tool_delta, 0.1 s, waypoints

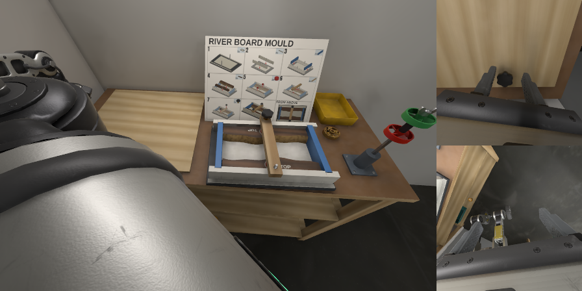R 433 222 -43, 0 100 0, 70 0 -71, 110. L -461 413 423, 1 100 0, -31 0 -95, 50. Base. Head 45 52. Camera 484, 0 79 62, 100 0 0

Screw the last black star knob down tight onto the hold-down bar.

R500499500 L482501503500499497500 B500500500 E498500
